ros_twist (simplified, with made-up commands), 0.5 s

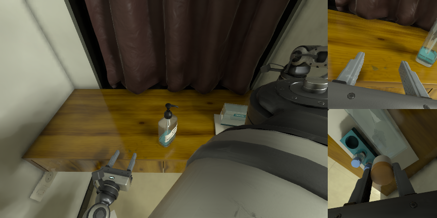R 46 -670 940, -1 0 -100, 12 -99 0, 36. L 383 -150 812, 52 -84 -17, -85 -53 0, 62. Base. Head -48 45. Camera 94 -60 1336, 47 -52 -71, -74 -67 0

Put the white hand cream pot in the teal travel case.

right_twist: {linear: {x: 0.059, y: 0.156, z: -0.075}, angular: {x: 0.00, y: 0.00, z: 0.00}}
right_gripper: {position: 0.029}
left_twist: {linear: {x: 0.000, y: 0.000, z: 0.000}, angular: {x: 0.00, y: 0.00, z: 0.00}}
left_gripper: {position: 0.062}
cmd_vel: {linear: {x: 0.000, y: 0.000}, angular: {z: 0.000}}
head: {pan: 0.00, tilt: 0.00}
